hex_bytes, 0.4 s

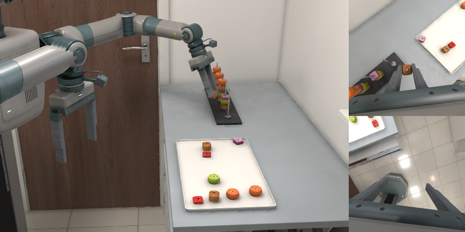R -260 569 1068, 0 100 0, -41 0 -91, 128. L 161 676 1739, 35 91 -21, -50 -1 -87, 32. Base. Camera 1644, 0 41 91, 100 0 0

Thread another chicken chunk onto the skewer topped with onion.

8008008008008008000008804AF70C9507FB4D6C49800800800
